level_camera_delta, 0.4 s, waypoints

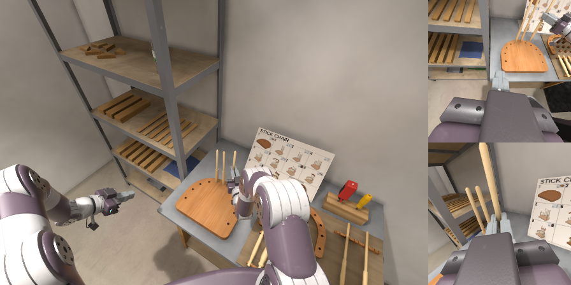R 97 749 599, -11 0 99, 99 0 11, 10. L -341 696 422, 53 57 63, 75 3 -66, 0. Base. Camera 1770, 0 69 73, 100 0 0

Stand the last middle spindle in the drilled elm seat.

R493514516501499500490 L500500500500500500501 B500500500
